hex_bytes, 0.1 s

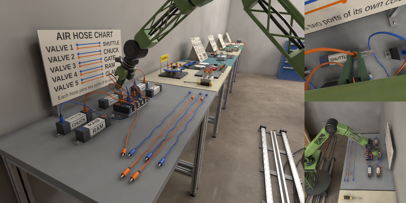R -182 301 931, -45 86 23, 46 0 89, 11. Base. Camera 371, 0 37 93, 100 -1 0

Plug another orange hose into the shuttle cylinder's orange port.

800800800800800800FEF800800800
